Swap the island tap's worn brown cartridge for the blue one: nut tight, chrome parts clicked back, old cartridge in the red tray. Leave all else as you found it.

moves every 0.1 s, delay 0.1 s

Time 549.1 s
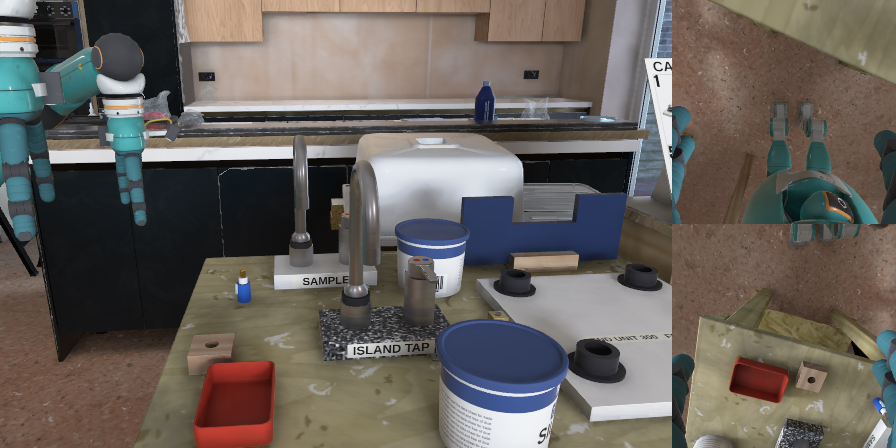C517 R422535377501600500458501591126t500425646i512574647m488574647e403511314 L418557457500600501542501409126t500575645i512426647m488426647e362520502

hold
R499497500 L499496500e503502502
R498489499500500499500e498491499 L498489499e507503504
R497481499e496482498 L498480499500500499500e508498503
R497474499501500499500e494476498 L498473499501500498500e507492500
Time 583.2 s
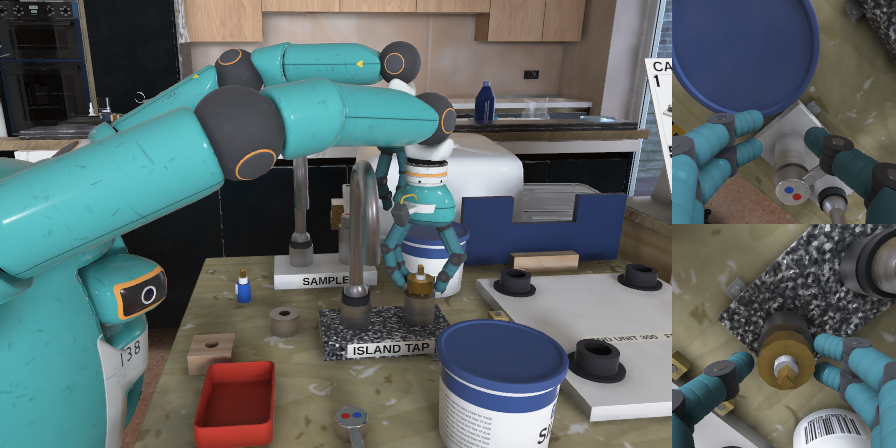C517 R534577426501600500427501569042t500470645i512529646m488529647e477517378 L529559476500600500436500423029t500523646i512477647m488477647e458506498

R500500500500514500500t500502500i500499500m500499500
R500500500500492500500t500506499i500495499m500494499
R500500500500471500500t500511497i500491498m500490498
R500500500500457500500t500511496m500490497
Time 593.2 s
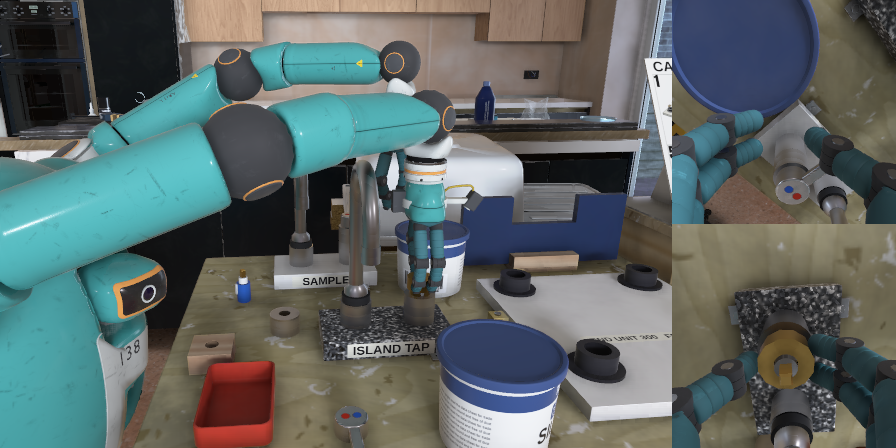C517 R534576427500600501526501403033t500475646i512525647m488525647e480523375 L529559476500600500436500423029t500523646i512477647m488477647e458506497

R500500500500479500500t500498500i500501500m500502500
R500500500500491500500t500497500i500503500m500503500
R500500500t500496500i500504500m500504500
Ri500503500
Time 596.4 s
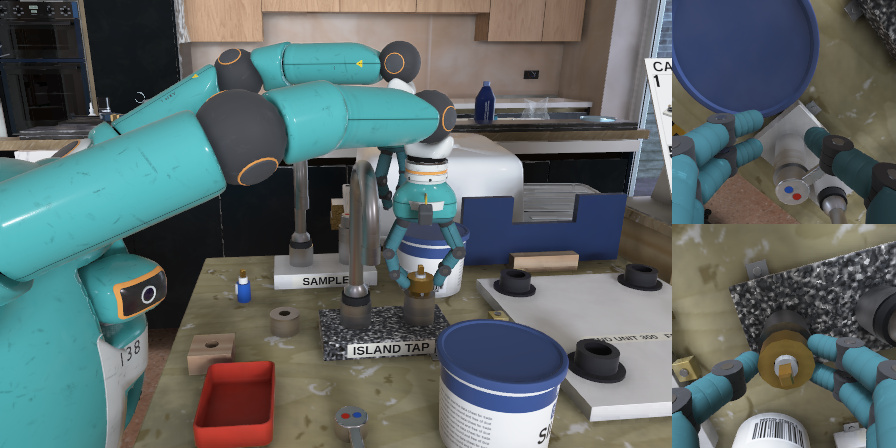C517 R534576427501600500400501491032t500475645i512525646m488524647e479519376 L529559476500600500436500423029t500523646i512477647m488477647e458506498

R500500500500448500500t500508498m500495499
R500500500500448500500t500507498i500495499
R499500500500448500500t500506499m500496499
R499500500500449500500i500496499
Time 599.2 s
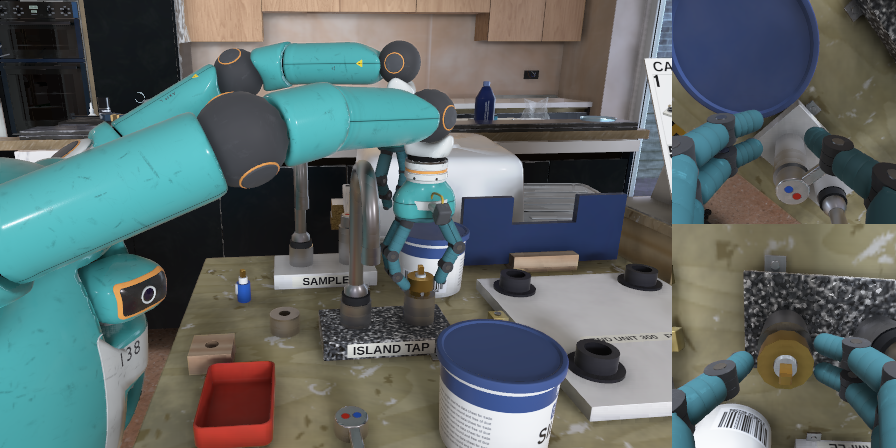C517 R534576427500600500400500499043t500469646i512529647m488530647e478519377 L529559476500600500436500423029t500523646i512477647m488477647e458506498

R500500499500552500500
R500501500500551500500t500502500i500499500m500499500
R500500499500545500500t500506500i500494500m500495500
R499500500500534500500
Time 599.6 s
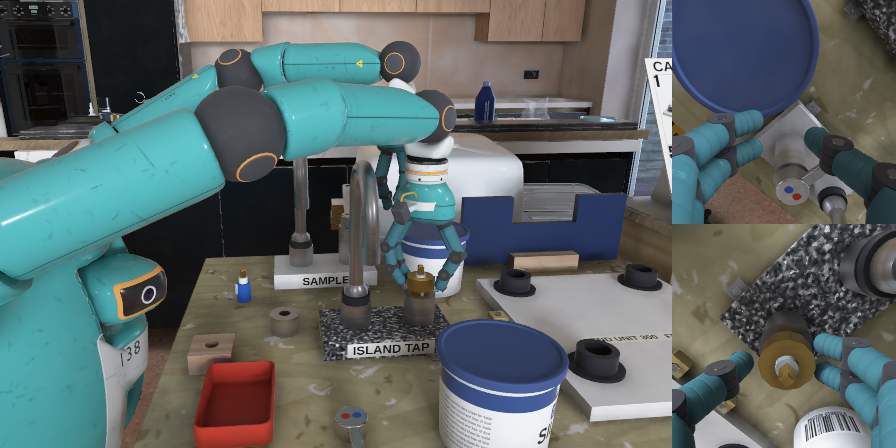C517 R534576426500600500427500569041t500470646i512529647m488529647e477517377 L529559476500600500436500423029t500523646i512477647m488477647e458506498

R500500500500515500500t500506500i500494500m500494500
R500500500500493500500t500502500i500499500m500498500e499498504
R500499500500473500500t500511496i500491497m500492497
R500499500500460500500t500520492i500484494m500485495
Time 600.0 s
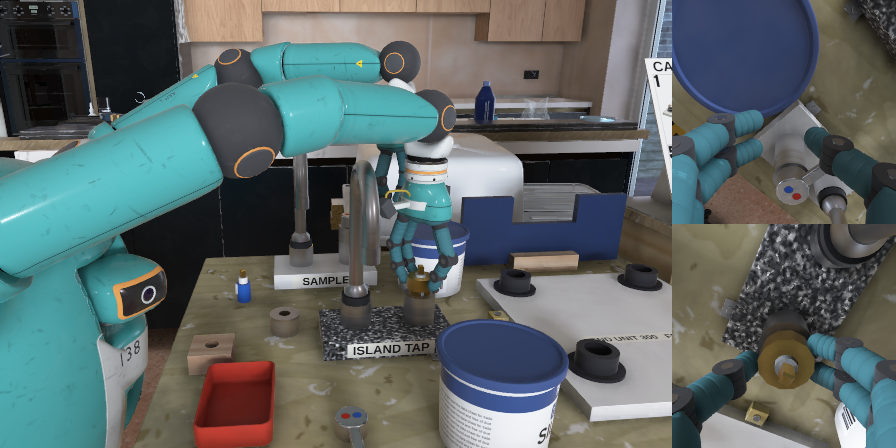C517 R534576426501600500435500576033t500475646i512525647m488525647e477517378 L529559476500600500436500423029t500523646i512477647m488477647e458506498

R500499500500454500500t500517493i500487495m500488496
R500498501500452500500t500515495i500488497
R500497501500452500500t500517494i500486496m500487496
R500497501500452500500t500520492i500484495m500485495
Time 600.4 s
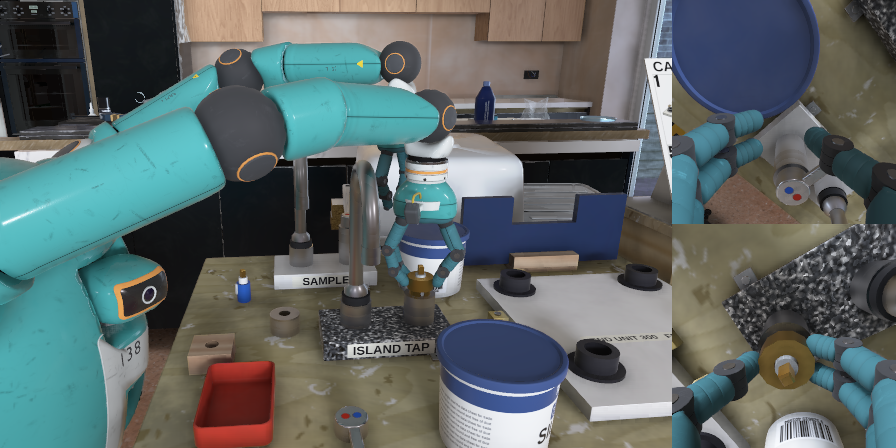C517 R534576427500600500401500517030t500476645i512524646m488524646e478519377 L529559476500600500436500423029t500523646i512477647m488477647e458506498

R500496500500452500500t500522491i500482494m500483495
R499496500500452500500
R499496500500459500500t500521492m500484495
R499496500500468500500i500483495
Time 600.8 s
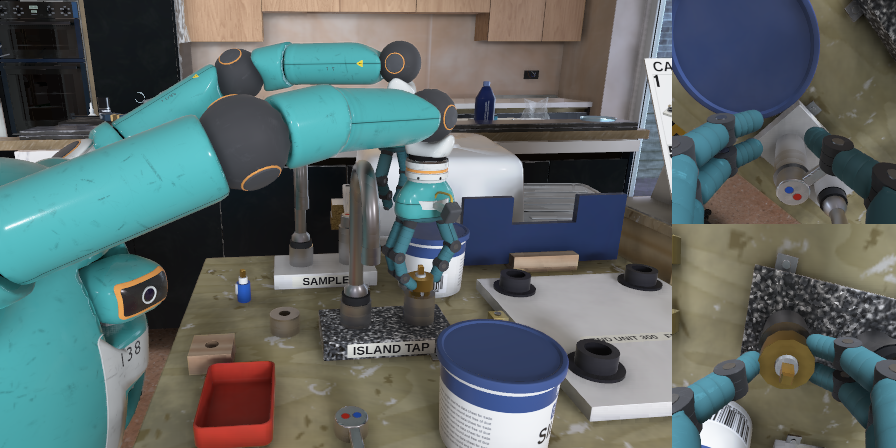C517 R534576427500600500414500448030t500476645i512523646m488524646e479520376 L529559476500600500436500423029t500523646i512477647m488477647e458506498

R499496500501480500500
Rt500520493i500484495m500485496
Rt500519493i500485495m500486496
R500496500500500500500
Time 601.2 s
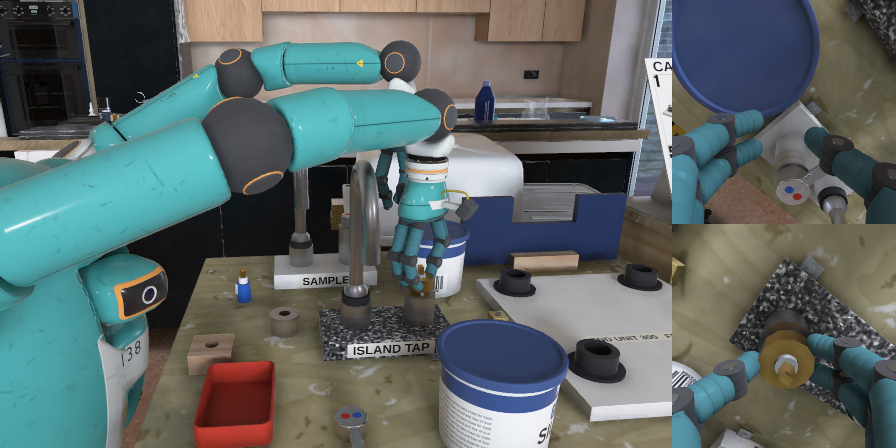C517 R534576427500600501429501429030t500476645i512523647m488524647e479520376 L529559476500600500436500423029t500523646i512477647m488477647e457506498

Rt500518494i500486496m500487496
Rt500517494i500487496m500488496
Rt500515495
R499497500500494500500t500514495i500488496m500489496
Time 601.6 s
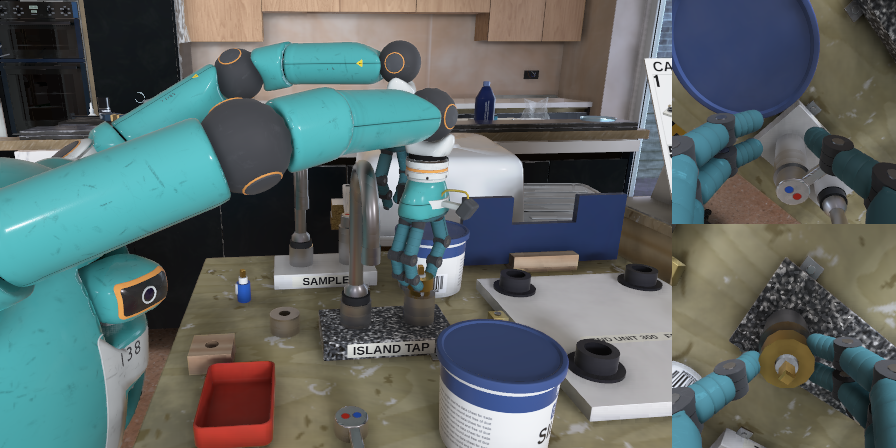C517 R534576427500600501429500429030t500476646i512524647m488524647e479521376 L529559476500600500436500423029t500523646i512477647m488477647e457506498

R499497500500486500500
R499497500500475500500t500513495i500489496
R499496500500464500500m500490497
R499496500500458500500
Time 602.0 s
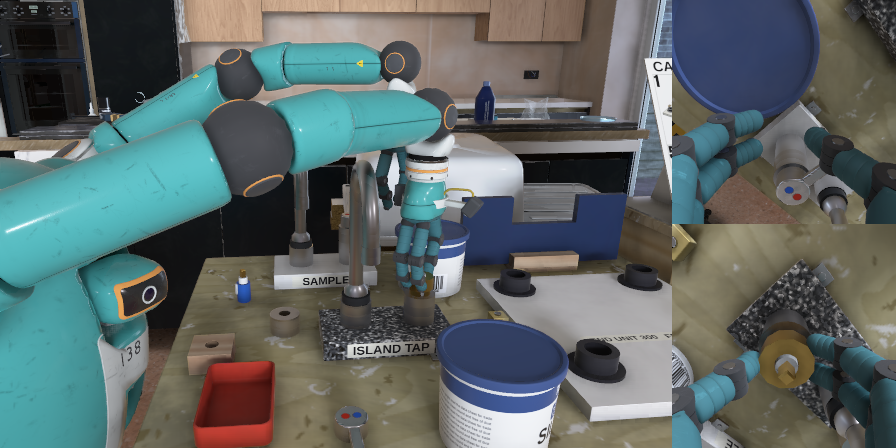C517 R534576427500600500459500409030t500476646i512524647m488524647e480521376 L529559476500600500436500423029t500523646i512477647m488477647e458506498

R499497500500457500500
R499497499500457500500t500515495i500488496m500489496
R499496499500456500500
R499496499500462500500
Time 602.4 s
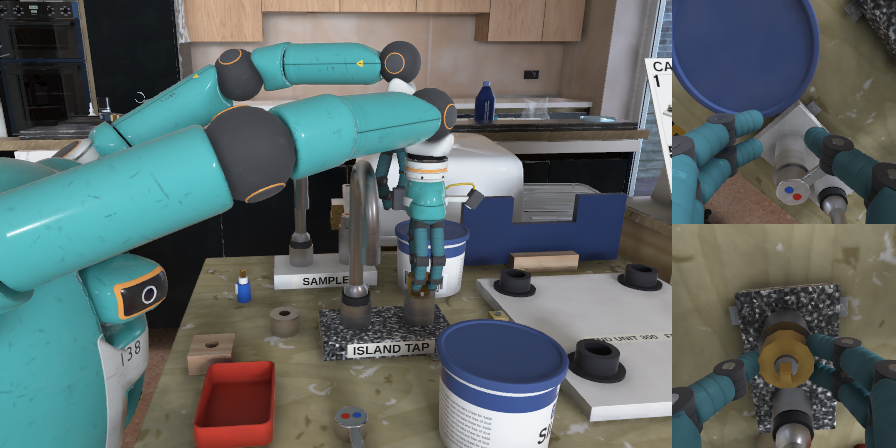C517 R534576427500600500523500403030t500476646i512524647m488524647e480523375 L529559476500600500436500423029t500523646i512477647m488477647e458506498

R499496499500471500500e499497500
R499497499500482500500e498497501
hold
hold
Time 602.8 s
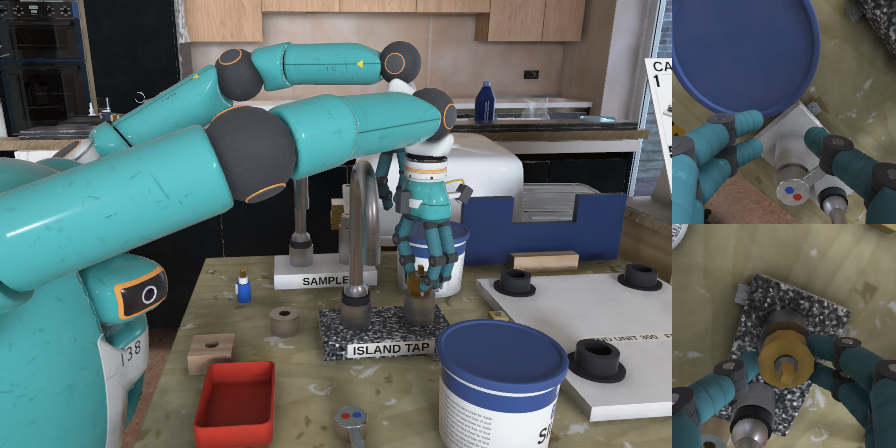C517 R534575427500600500550500413030t500476646i512523647m488524647e480522375 L529559476500600500436500423029t500523646i512477647m488477647e457506498

R500497500500500500500
hold
Rt500515495m500490497
R500498499t500507498i500495499m500495499
R500500499t500499500i500501500m500501500
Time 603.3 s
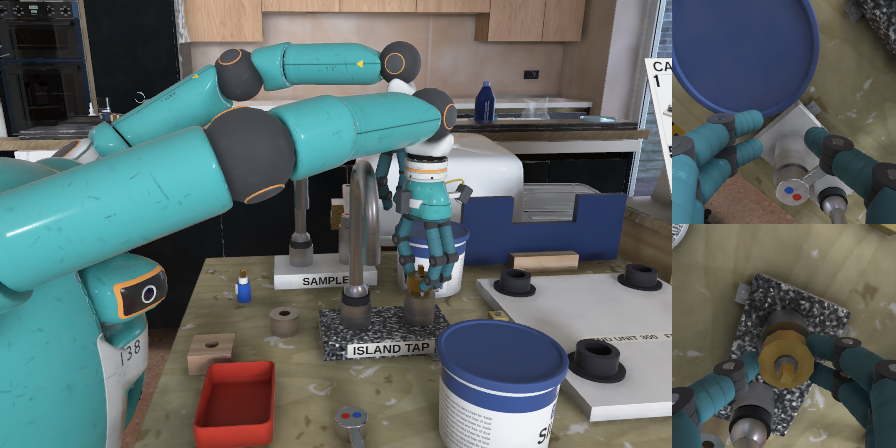C517 R534576427500600500550500413030t500476646i512523647m488524647e480523375 L529559476500600500436500423029t500523646i512477647m488477647e458506497

R500501500500507500500t500498500i500502500m500502500
R500501500500517500500t500498500i500503500m500503500
R500501500500530500500t500497500i500504500m500504500
R500500500500543500500t500495500i500504500
